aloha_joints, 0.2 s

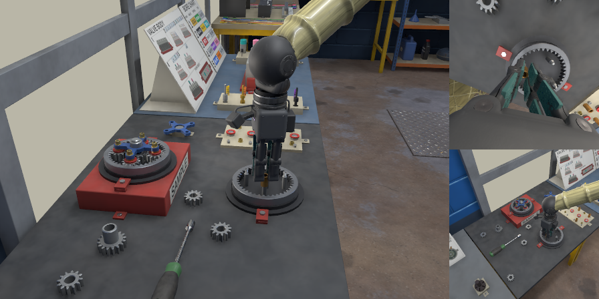R joints 138 41 37 120 -65 -61 30, 631 -212 82, 1 0 -100, 43 -90 0, 11. Torso joints 560. Base. Camera 456 475 509, 32 -82 -47, -93 -36 0
[2.417, 0.716, 0.646, 2.096, -1.136, -1.058, 0.527, 0.10, 0.560, 0.000, 0.000, 0.000]

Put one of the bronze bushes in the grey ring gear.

[2.385, 0.713, 0.635, 2.102, -1.173, -1.026, 0.547, 0.00, 0.561, 0.000, 0.000, 0.000]
